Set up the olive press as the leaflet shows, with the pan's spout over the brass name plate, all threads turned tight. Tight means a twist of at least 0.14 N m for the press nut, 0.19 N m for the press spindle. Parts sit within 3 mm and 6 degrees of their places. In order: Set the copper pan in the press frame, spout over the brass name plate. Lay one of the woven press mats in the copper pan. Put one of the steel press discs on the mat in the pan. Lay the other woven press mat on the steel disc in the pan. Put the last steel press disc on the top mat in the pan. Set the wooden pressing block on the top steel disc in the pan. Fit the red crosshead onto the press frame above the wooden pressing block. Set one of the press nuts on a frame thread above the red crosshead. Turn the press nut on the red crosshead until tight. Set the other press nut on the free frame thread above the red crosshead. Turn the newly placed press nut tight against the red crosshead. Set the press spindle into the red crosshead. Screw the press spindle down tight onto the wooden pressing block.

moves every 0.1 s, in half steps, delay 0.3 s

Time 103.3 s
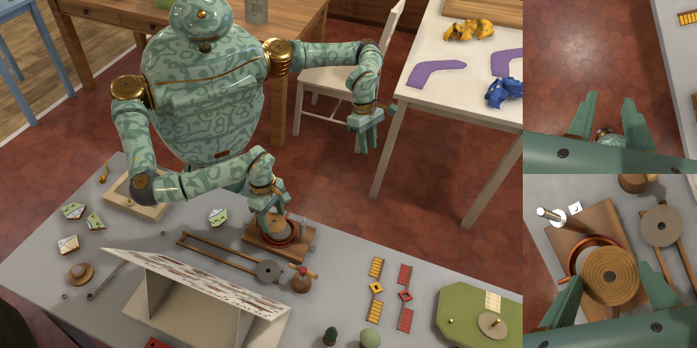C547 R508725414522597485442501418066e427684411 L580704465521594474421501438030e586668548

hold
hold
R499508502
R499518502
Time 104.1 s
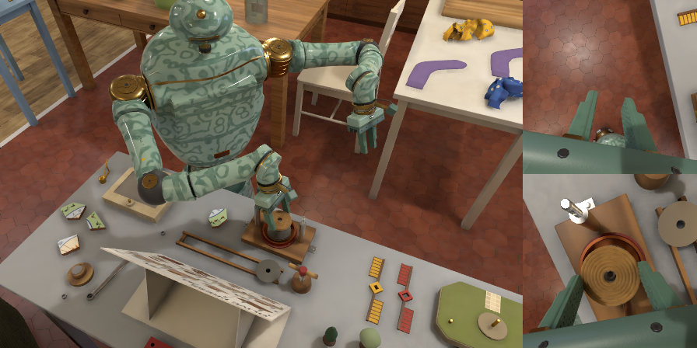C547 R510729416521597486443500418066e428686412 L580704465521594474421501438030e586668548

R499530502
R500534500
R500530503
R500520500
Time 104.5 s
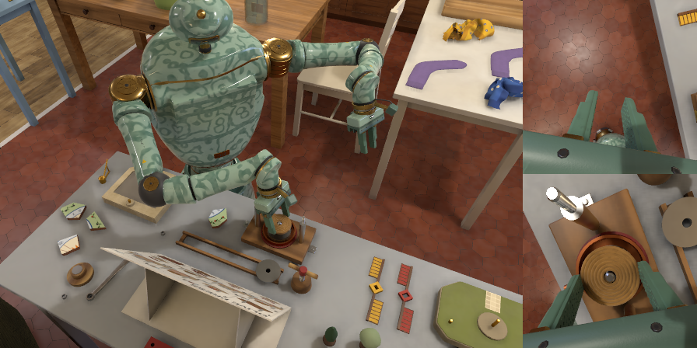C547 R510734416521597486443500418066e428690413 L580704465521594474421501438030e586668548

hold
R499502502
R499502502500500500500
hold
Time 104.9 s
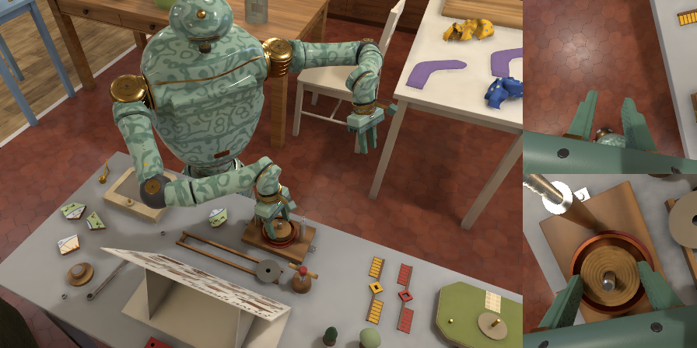C547 R511739416522597486443501418066e428692414 L579704465521594474421501438030e586668548

R499502502500500500513
hold
hold
hold
hold
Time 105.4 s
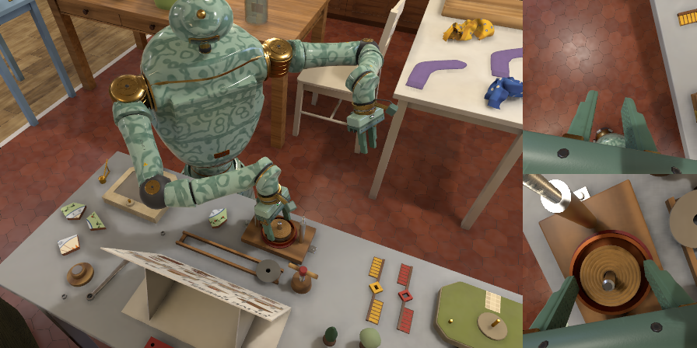C547 R511739416522597486443501418079e428693414 L580704465521594474421501438030e586668548

hold
R495474504500500500509
R489452504500498500500
R484444495500490500500
R481450482500480500500
R478464470500470500500e471494488
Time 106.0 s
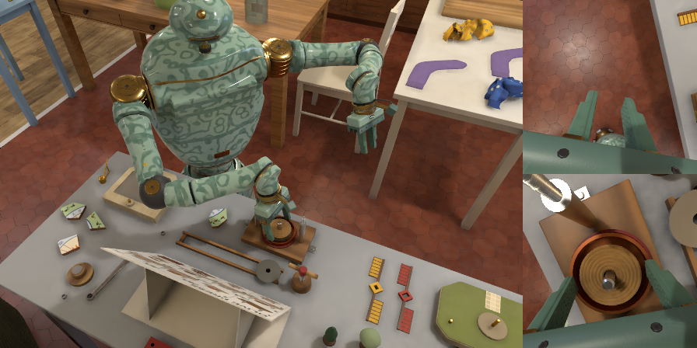C547 R510736417522597486443501418088e427690413 L580704465521594474421500438030e586668548

R478478460498466499500
R480490457500464497500
R483494454500462497500
R483504454498462499500
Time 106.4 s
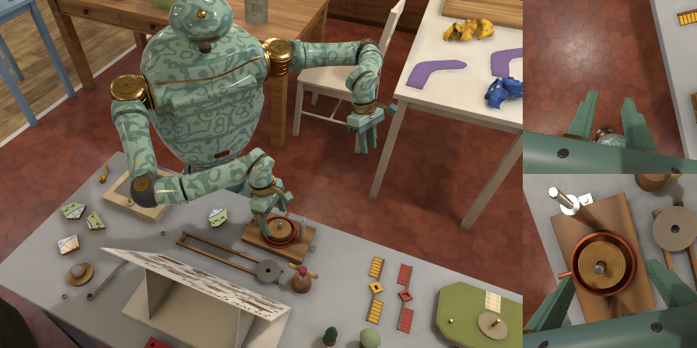C547 R506727413524596489455501411088e423687410 L580704465521594473421500438030e586668548

R486512453498462499500
R487518455500462497500
R487522455500462497500
R487526455500462497500
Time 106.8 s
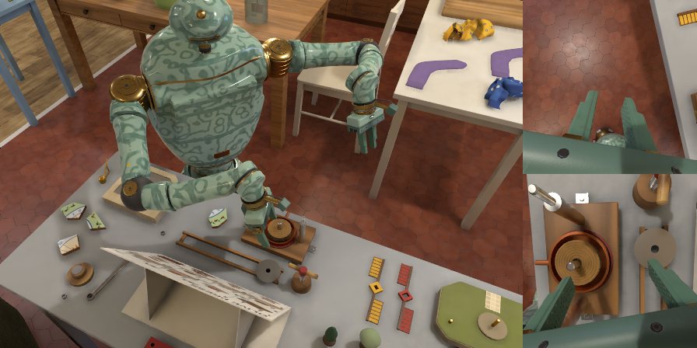C547 R502727402528596496484501401088e416690409 L579704465521594474421500438030e586668548

R486528456500464497500
R485528458498464499500
R488524460498466499500
R491520470498474499500
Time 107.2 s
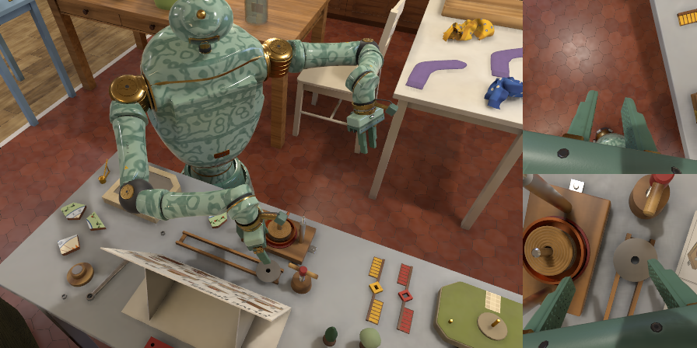C547 R499732392530595505513501401088e415693410 L579704465521594474421500438030e586668548

R493514479498484499500
R495508491498492499500
hold
hold
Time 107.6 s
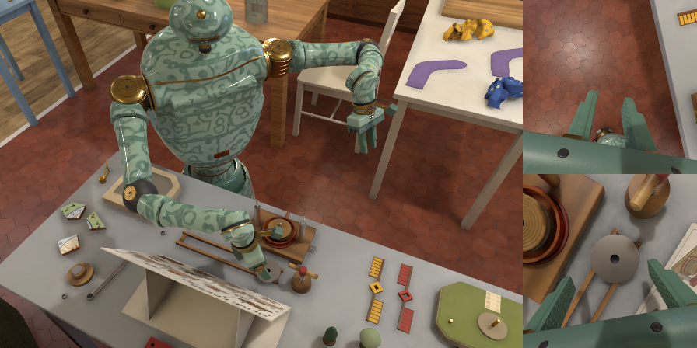C547 R497737385529595511534501406088e417694411 L580704465521594474421501438030e586668548

hold
R509510502
R518522504
R522528507
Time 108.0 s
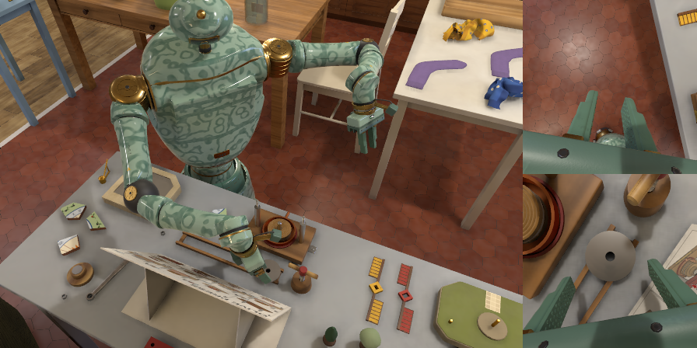C547 R497738384529595511536500407088e417694411 L579704465521594474421501438030e586668548

R519528508
R515526507
R508522503
R503512502
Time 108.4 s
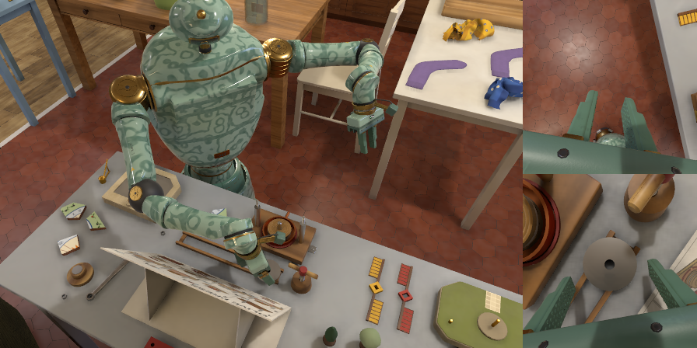C547 R500742385529595512536500407088e421695413 L580704465521594474421501438030e586668548

hold
R500498500
hold
R500498500501500498460
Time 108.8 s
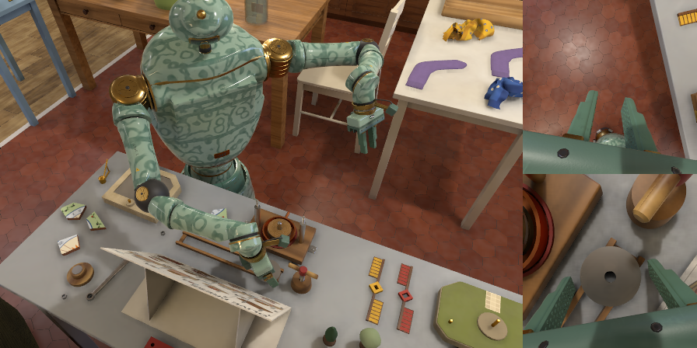C547 R502746385529595511536500407088e423697414 L580704465521594474421501438030e586668548

R499498502501500498460
R499500502500500500460
R500498500500500500490
R500496500500500500490
R500478500500502500490
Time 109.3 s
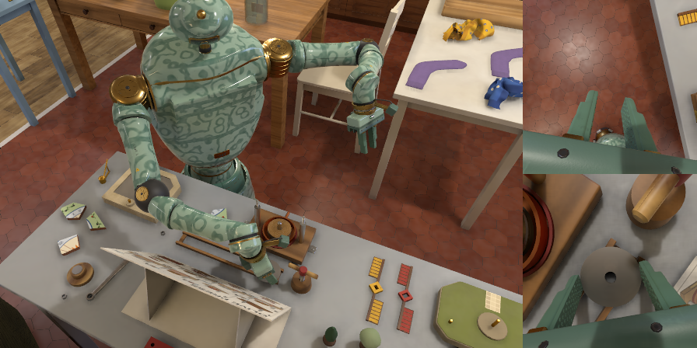C547 R502746385530595512536500407069e423697414 L580704465521594474421501438030e586668548

R500458503500508500500
R500444513500516500500
R503442525500522500500
R506450538500528500500
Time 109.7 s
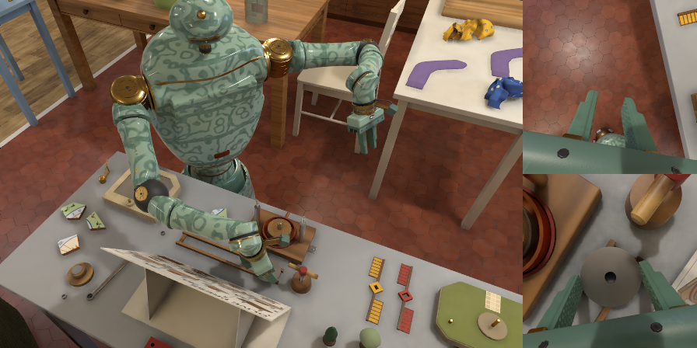C547 R502742385530595511534500406068e422696413 L580704465521594474421501438030e586668548

R509460547500532500500
R511466551500534500500
R512466553502534501500
R515468552503534500500
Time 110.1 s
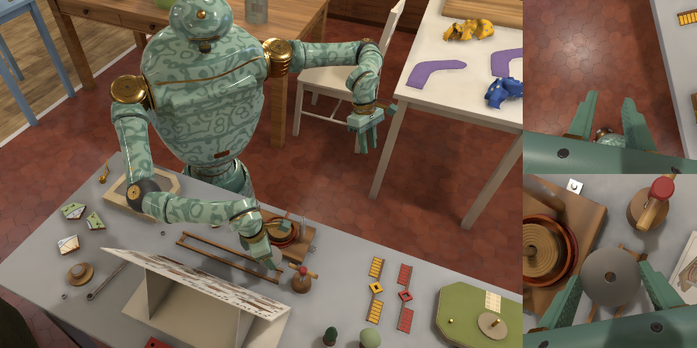C547 R503733391531595505517500401068e419693411 L580704465521594474421500438030e586668548

R518472552501534498500
R516480551500534500500
R515490549502534501500
R514500547500534500500
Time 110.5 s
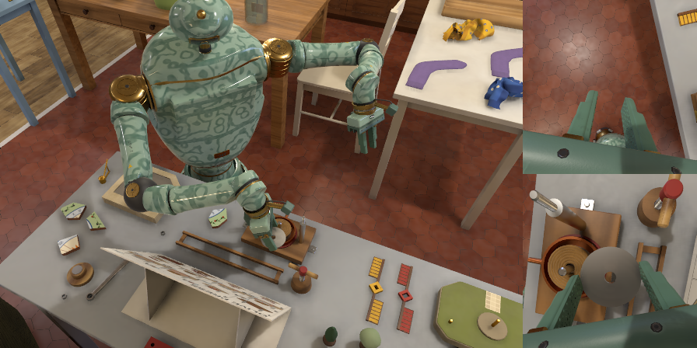C547 R506726402532595498491500400068e419691410 L580704465521594474421501438030e586668548

R512506543500530500500
R507506533501522498500
R504504524501514498500
R503502512
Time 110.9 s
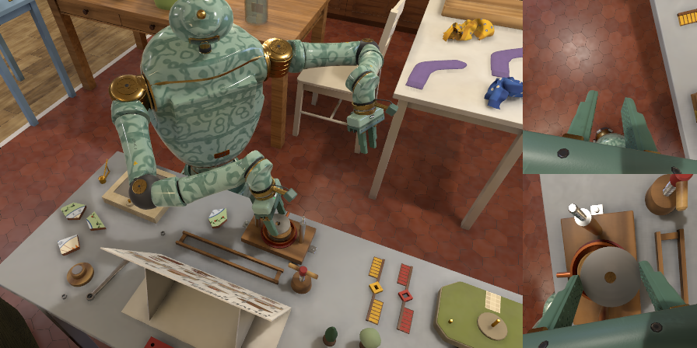C547 R510725412530595490467500406068e423688410 L580704465521594474421501438030e586668548

R501498506500502500500
hold
hold
R498510499
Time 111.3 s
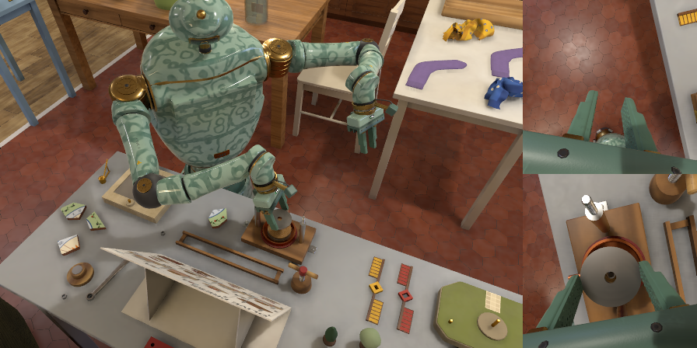C547 R511726416529595488458501409068e425688411 L579704465521594474421501438030e586668548

R498520499e499520507
R499522502
R499520502
R499524502
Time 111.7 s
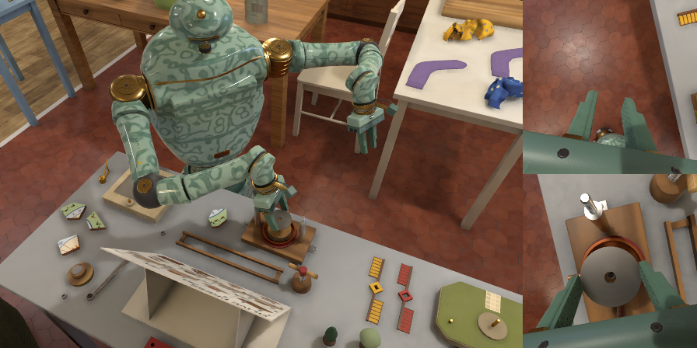C547 R511728416529595488458501409068e425690412 L580704465521594474421500438030e586668548

R499528502
R500526500
R499522502
R499512502
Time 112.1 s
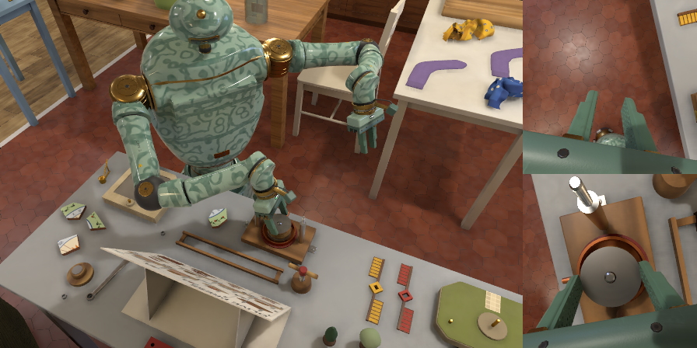C547 R511734416529595488458501409068e424694413 L580704465521594474421501438030e586668548

hold
hold
hold
R500498500500500500511
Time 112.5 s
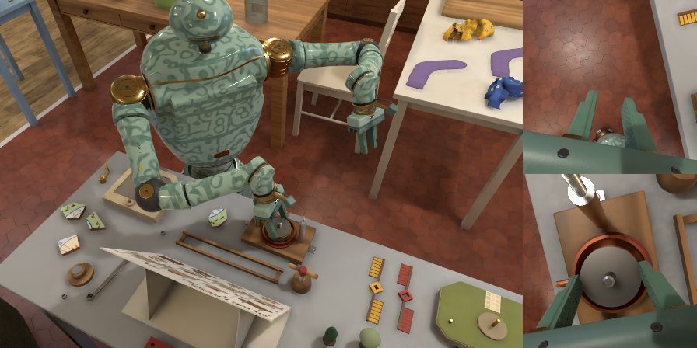C547 R511737416529595488458501409068e424696414 L580704465521594474421501438030e586668548

hold
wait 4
R492476504
R483452502500502500500
R468438480500508500500
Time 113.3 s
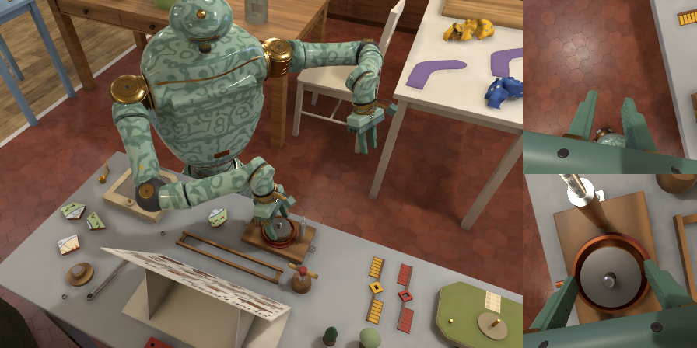C547 R511737416529595488458501409079e424696414 L580704465521594474421501438030e586668548

R452436458500512500500
R436442442500516500500
R424450441500520500500
R410464453500522500500
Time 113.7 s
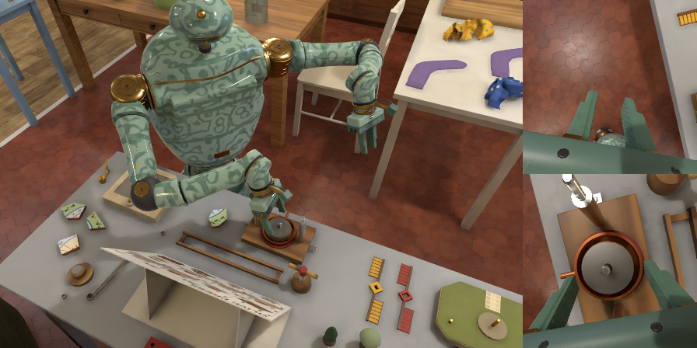C547 R506727414529595486455501411079e419689409 L580704465521594473421500438030e586668548

R398476469500524500500e410482488
R391486481502524501500e402488495
R389492487502522501500e398488504
R389494490499522502500
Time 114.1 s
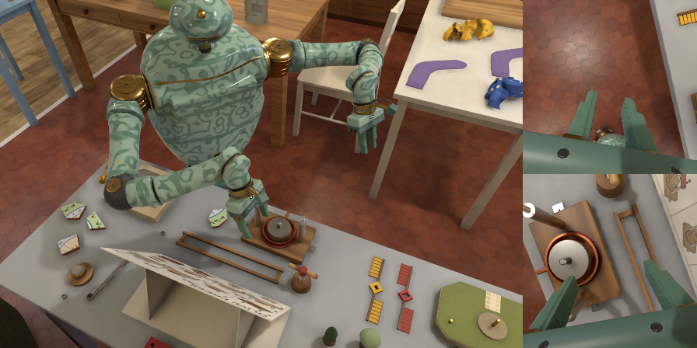C547 R489718403527594482442501418079e401683406 L580704465521594473421500438030e586668548

R388494491499522502500
R388494491502522501500
R386494490502524501500
R386498490502524501500
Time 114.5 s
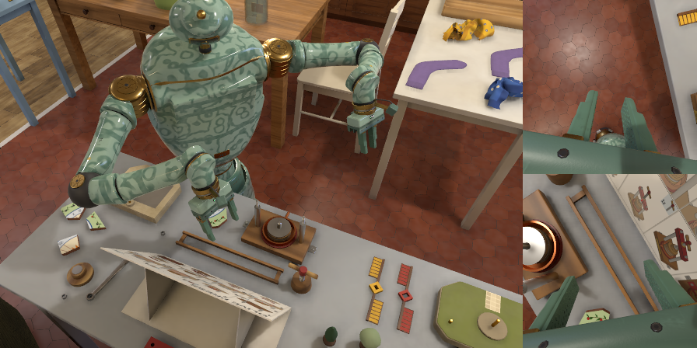C547 R465716400524594477430500429079e379680408 L579704465521594473421500438030e586668548

R386500490500524500500
R387504488500522500500
R387508488500522503500
R387510488500524503500
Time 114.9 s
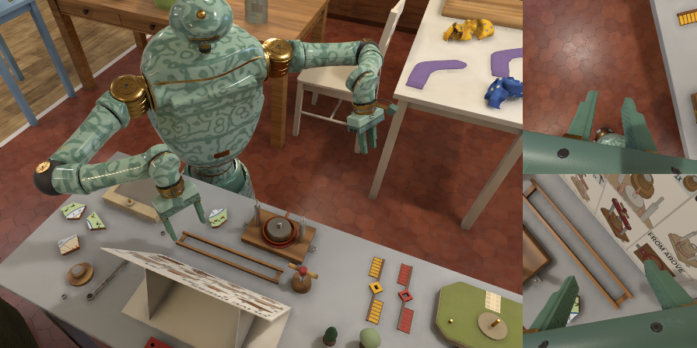C547 R442715398520594474419501442079e357675418 L579704465521594473421500438030e586668548

R389514490500524500500
R389518490500522500500
R389522490499522502500
R392526489499522502500
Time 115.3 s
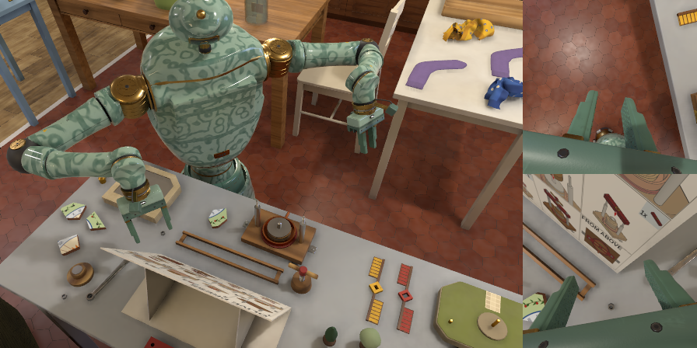C547 R418717396515594470410500456079e338668434 L579704465521594473421500438030e586668548

R392530489500520500500
R395534489500520500500
R396536490499520502500
R402540489499520502500e488482541
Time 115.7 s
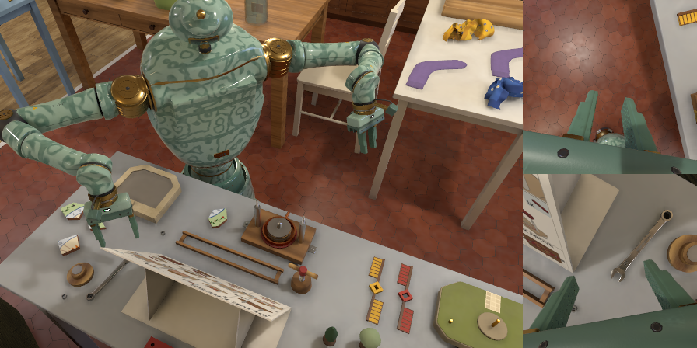C547 R395723394510594468404500471079e328658452 L579704465521594473421500438030e586668548

R409538490499518502500e490490535
R429530493500514500500
R452520496500510500500
R477510497
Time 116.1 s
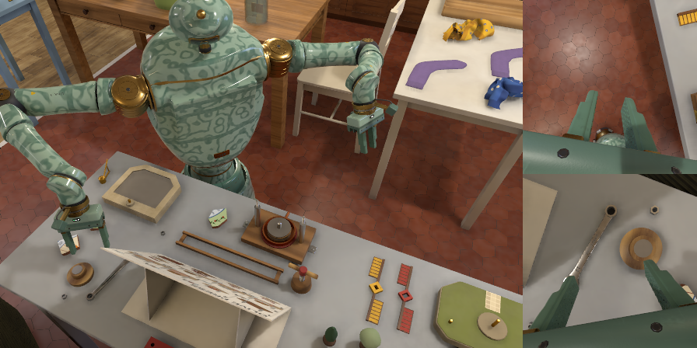C547 R373731391505594467401500485079e326653461 L579704465521594473421500438030e586668548

hold
hold
hold
hold
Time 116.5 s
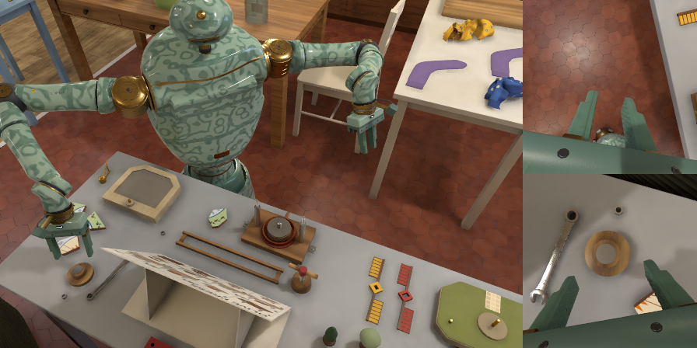C547 R365735390503594466400500491079e325653463 L579704465521594473421500438030e586668548

hold
R502498501
hold
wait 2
R503514487500500500487
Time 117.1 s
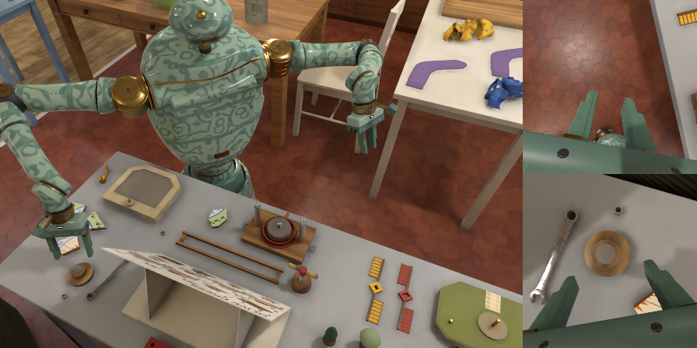C547 R365735390503594466400500491079e325653463 L579704465521594474421501438030e586668548

R505528474
R507536472
R504534478
R501532486
R500528490
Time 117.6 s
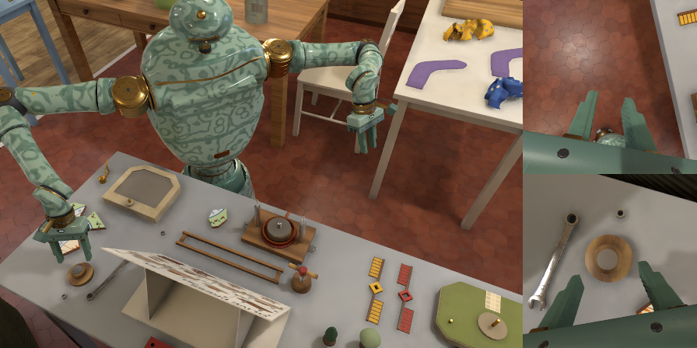C547 R366739387503594466400500491066e327656457 L579704465521594474421501438030e586668548

R499516494
hold
hold
hold
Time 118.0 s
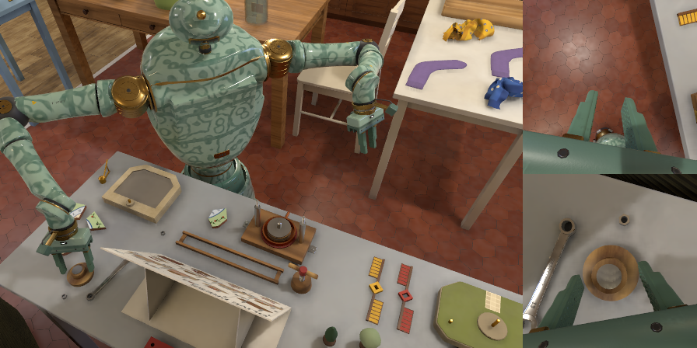C547 R366745384503594466400500491066e328658454 L579704465521594474421501438030e586668548

R500500500
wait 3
R500500500498500499460
R500500500498500499460
R499500502500500500460
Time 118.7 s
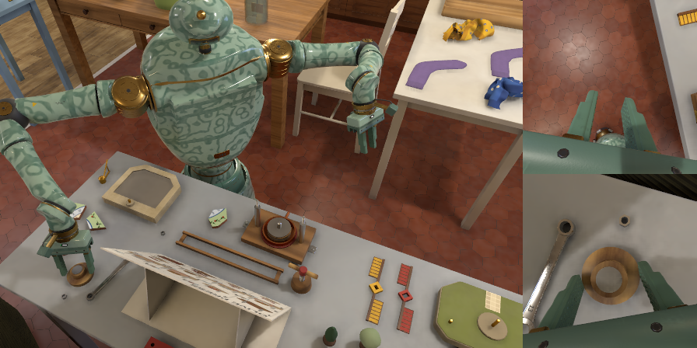C547 R366745383503594466400500491066e328659453 L579704465521594474421501438030e586668548

R499502502502500501490
R500488500500500500490
R500464500500498500490
R515440507500496500500
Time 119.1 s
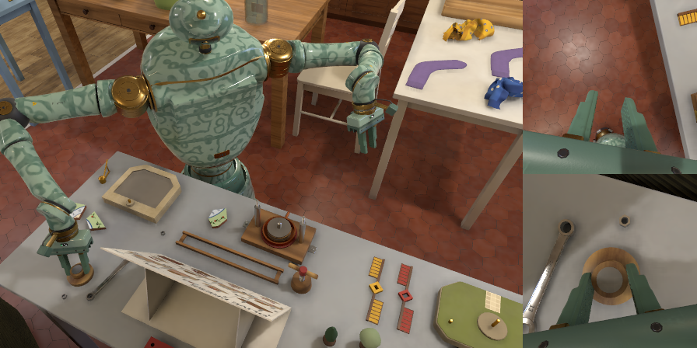C547 R366745383503594466400500491039e328659454 L579704465521594473421500438030e586668548

R542424515500492500500
R566422523500488500500
R580430527500486500500e501504496
R588436530501484498500e506514482
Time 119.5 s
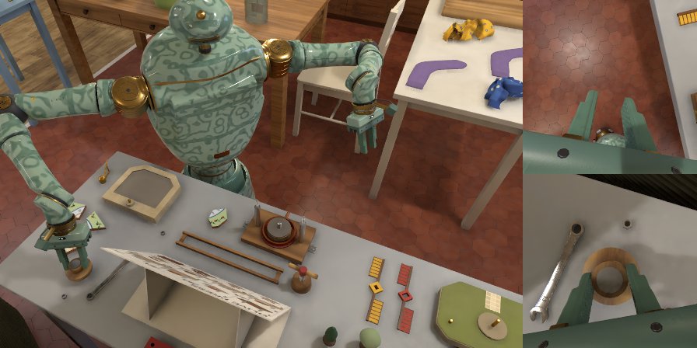C547 R368737384504594466401500489039e327657456 L579704465521594474421501438030e586668548

R594438533501484498500
R598444531500484500500
R603452527500484500500
R607460522501482498500
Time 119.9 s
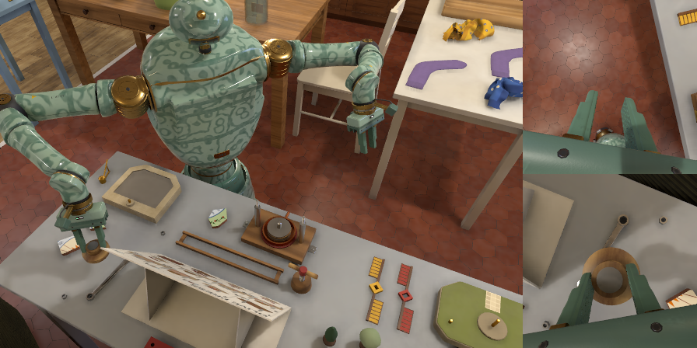C547 R388720391508594467403500477039e328657454 L579704465521594474421501438030e586668548

R609470519501480498500
R613482517500480500500e569550404
R614492513500482500500e588546404
R615500508500482500500e594540411
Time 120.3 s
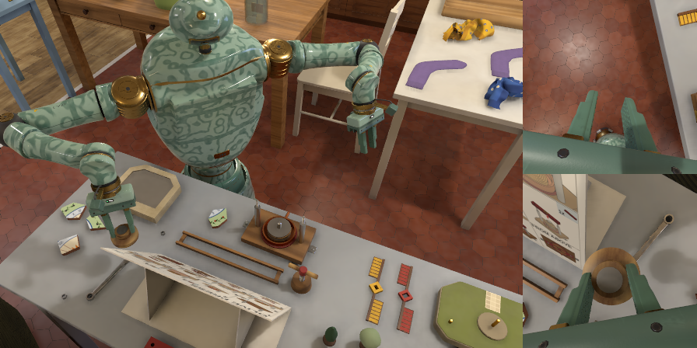C547 R407712396511594468406500467039e332663443 L579704465521594474421501438030e586668548

R615508506500482500500
R613510504498482499500
R613510507498482499500
R613510507498482499500
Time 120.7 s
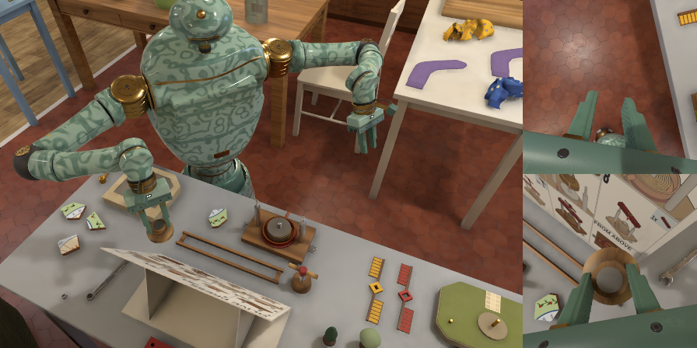C547 R434712398515594470412499453039e355675418 L579704465521594474421501438030e586668548

R613510504498482499500
R612510503500480497500
R610510505500480497500
R612510509498482499500e605524493
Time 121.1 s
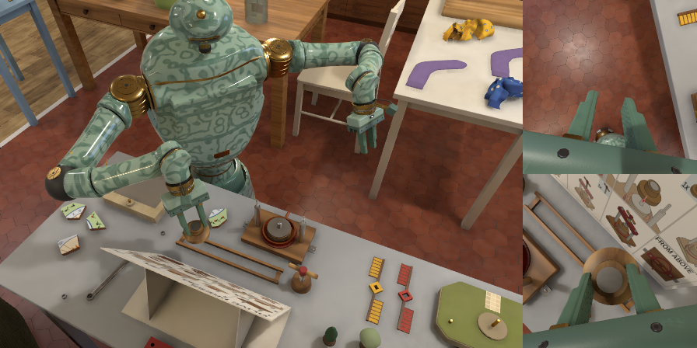C547 R456714398519594472418499443039e373679410 L579704465521594474421501438030e586668548

R611512513498482499500
R608514524498482499500
R603516537500480497500
R596516549500480497500
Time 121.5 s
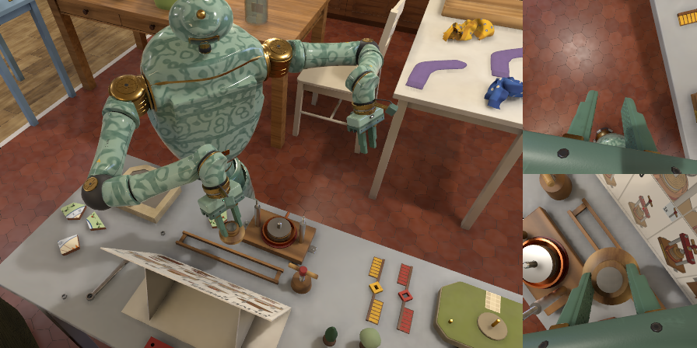C547 R480716400523594475427499432039e395683406 L579704465521594474421501438030e586668548

R586518559501482498500
R567518557500484500500e564520525
R546512546500488497500
R525508527500494497500
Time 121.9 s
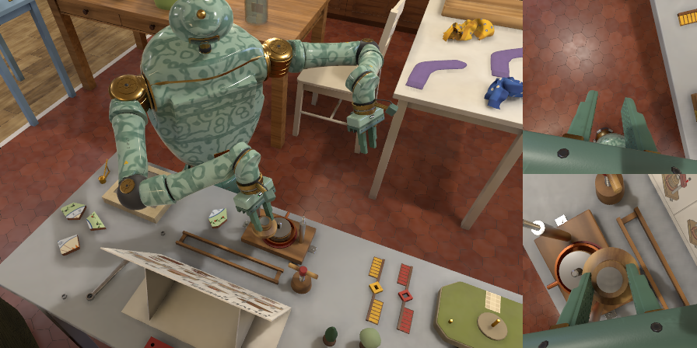C547 R504720410526594479438499421039e421686409 L580704465521594474421501438030e586668548

R509502512
hold
hold
hold
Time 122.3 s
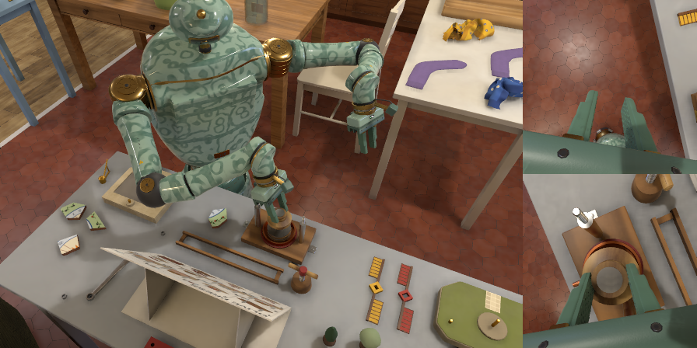C547 R511722416528594480443500418039e427689412 L579704465521594474421501438030e586668548

hold
R499510502
R499520502501500498500
R498522499
R498518499
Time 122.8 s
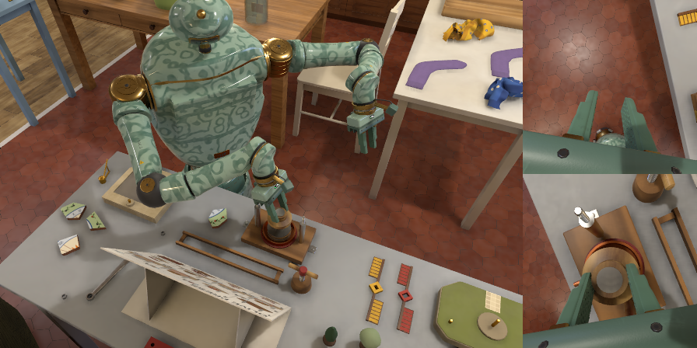C547 R511723416528594480443500418039e427689412 L580704465521594474421501438030e586668548

R499522502
R499526502
R500524500
R500520500
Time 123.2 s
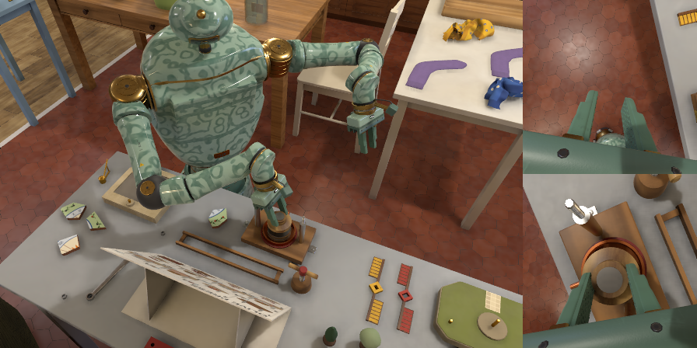C547 R510727416529594481443501418039e426692413 L579704465521594474421501438030e586668548

R499510502
R499502502498500499500
hold
hold
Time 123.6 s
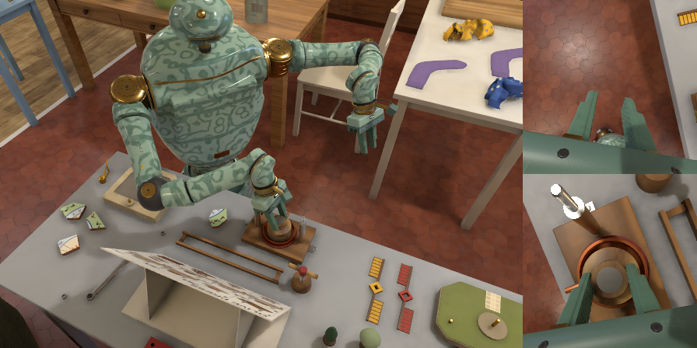C547 R511732416529594480443501418039e425695414 L580704465521594474421501438030e586668548

R499502502500500500515
hold
hold
hold
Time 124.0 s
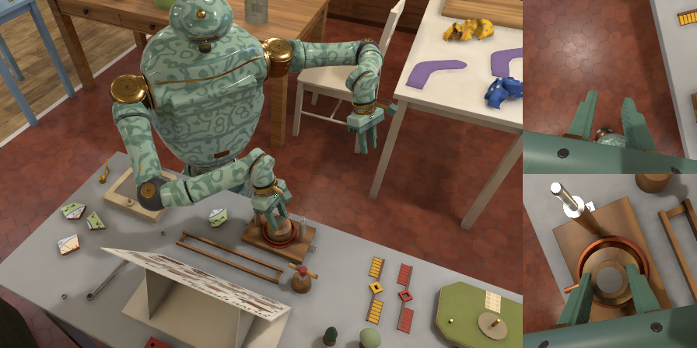C547 R510732416529594480443500418042e425695414 L580704465521594474421501438030e586668548

hold
R500498500
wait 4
R492476504
R482454501
R463440479502504501500
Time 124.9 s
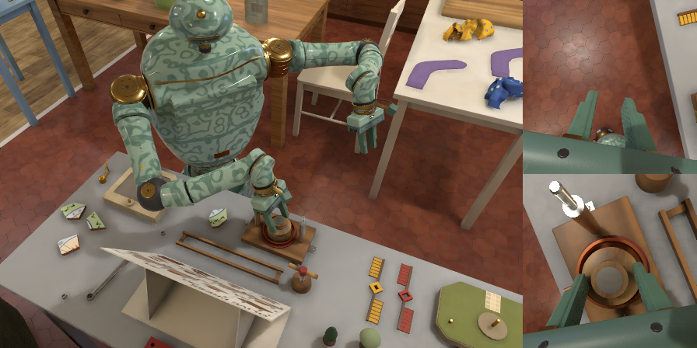C547 R510733416529594480443500418054e425695414 L580704465521594474421501438030e586668548

R447438454502506501500
R435440440502508501500
R425444439500510503500
R413458452500508500500e421476481
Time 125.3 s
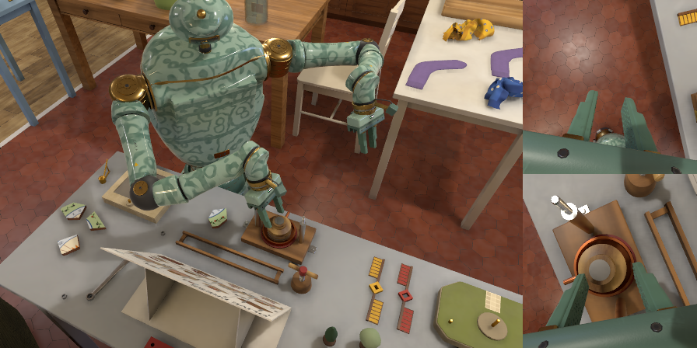C547 R503721412529594480441501419054e419688410 L580704465521594473421500438030e586668548

R402472467498506499500e405492489
R391488481498504499500e394498499
R388496491498504499500e388500507
R388502497498504499500
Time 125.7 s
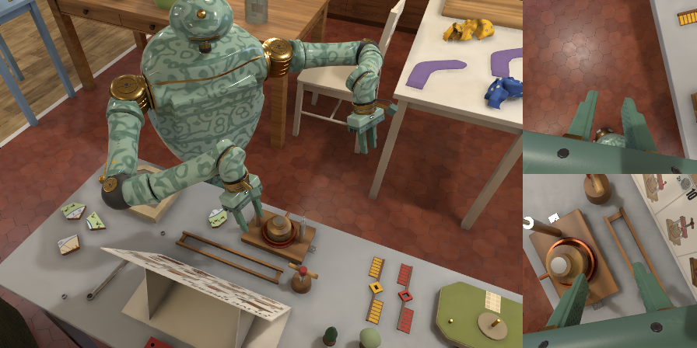C547 R486712402528593478437501423054e402683406 L580704465521594474421500438030e586668548

R389504500498504499500
R387504498498504499500
R387504498497504498500
R387502498497504498500
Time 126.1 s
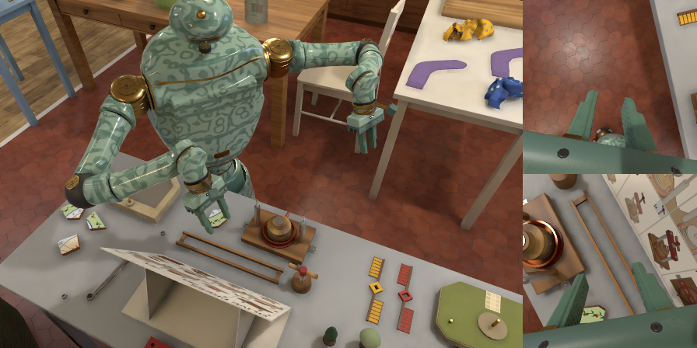C547 R462712401529592475435500424054e378683409 L580704465521594473421500438030e586668548

R387504498498504499500
R387506493498504499500
R388508484498504496500
R394512473496502495500
